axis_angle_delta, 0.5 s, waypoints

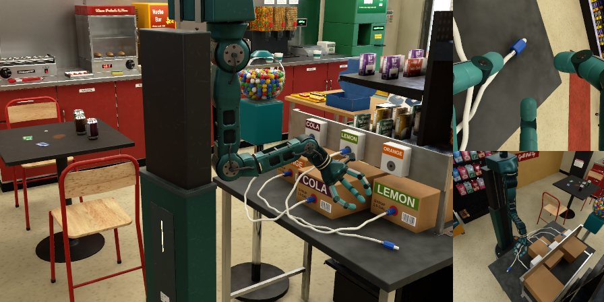R 396 -280 131, 13 -82 -56, -83 -40 40, 56, tips 0 -36 153, 32 18 153, -31 18 152. Base. Camera -854 -1047 739, 63 71 -31, 75 -66 0

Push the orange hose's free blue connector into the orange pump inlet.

position: -0.5 -3.8 -4.6; rotation: -0.42 0.21 -0.88 3.9; gripper: 5.7; thumb: 0.0 0.0 0.0; index: 0.0 0.0 0.0; middle: 0.0 0.0 0.0
base: 0.0 0.0 0.0
